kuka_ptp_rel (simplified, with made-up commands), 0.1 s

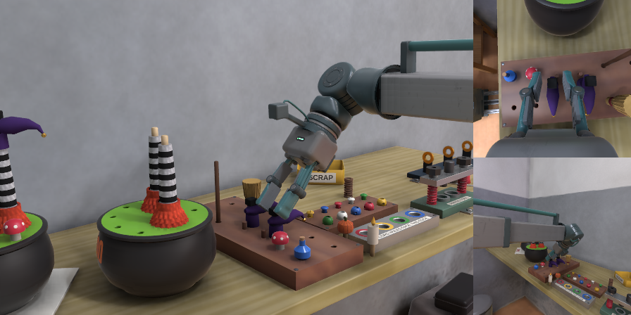R joints 4 87 212 204 42 -88 88, 932 82 865, 5 66 -75, 100 -7 0, 35. Torso joints 586. Camera 315 629 1152, 77 -59 -24, -61 -79 -3

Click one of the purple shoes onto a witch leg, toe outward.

PTP_REL {A1 0.02, A2 0.01, A3 0.1, A4 0.0, A5 0.00, A6 -0.05, A7 0.00}
GRIP(0.2)
